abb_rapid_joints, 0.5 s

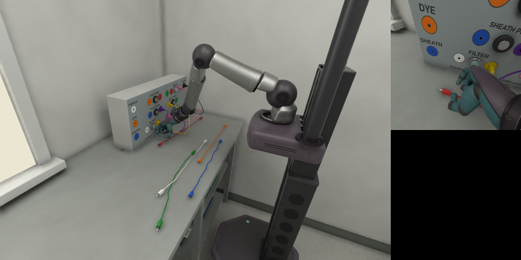R joints -8 69 -26 90 124 43 -93, 639 -1 881, 5 43 -90, 99 -11 0, 13, tips 18 27 107, 17 67 108, 6 44 74, -10 40 66, -22 39 59. Torso joints 818. Base. Camera 74 862 1455, 34 -82 -45, -92 -40 4
MoveAbsJ [-8.1,69.5,-26.2,90.4,124.0,43.3,-93.2], vmax, fine, tool0;
g_MoveTo 13.1;
Set_thumb [17.6,27.2,106.6];
Set_index [17.4,66.6,107.6];
Set_middle [6.3,43.9,74.3];
Set_ring [-10.0,39.9,65.9];
Set_little [-21.6,39.2,59.4];
Set_torso [818.4];
Set_base [0.0,0.0,0.0];

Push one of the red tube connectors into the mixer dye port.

MoveAbsJ [-9.6,73.7,-25.7,88.5,129.1,42.9,-95.4], vmax, fine, tool0;
g_MoveTo 13.3;
Set_thumb [17.8,26.9,107.0];
Set_index [17.5,66.9,107.5];
Set_ring [-10.0,39.8,65.8];
Set_little [-21.0,39.3,58.7];
Set_torso [817.5];
Set_base [0.1,0.0,0.0];
